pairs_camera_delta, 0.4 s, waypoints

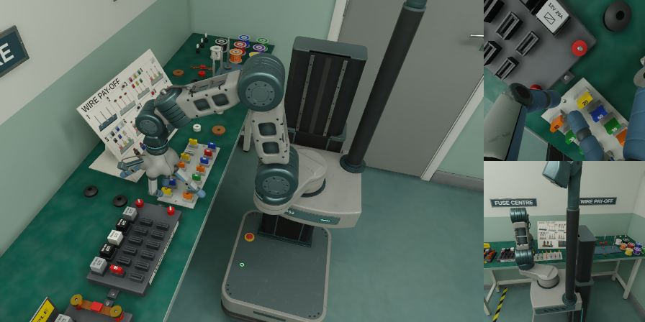R -237 79 1009, -8 71 70, 25 -67 70, 19, tips 0 -19 157, 123 0 139, 0 19 157, -123 0 139. Base. Camera 869, 5 -71 -70

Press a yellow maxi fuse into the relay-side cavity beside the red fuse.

position x=+11 y=-23 z=+30 rotation rx=-0.6 ry=+1.4 rz=-1.2 grip=-1 thumb thumb_x=+0 thumb_y=+1 thumb_z=+0 index index_x=+1 index_y=+0 index_z=-1 middle middle_x=+0 middle_y=-1 middle_z=+0 ring ring_x=+0 ring_y=+0 ring_z=-1 | base forward=+0 left=+0 turn_left=+0.0
